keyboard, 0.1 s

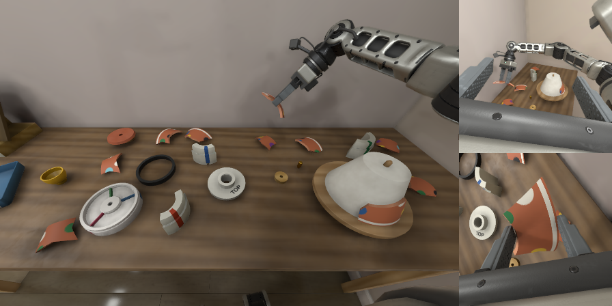R 163 239 504, -60 80 4, 36 22 90, 58. L -181 -86 170, 93 7 35, 32 24 -92, 110. Base. Head -10 44. Camera 433, 0 69 72, 100 0 0

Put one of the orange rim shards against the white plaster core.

R> k6 e8 x4
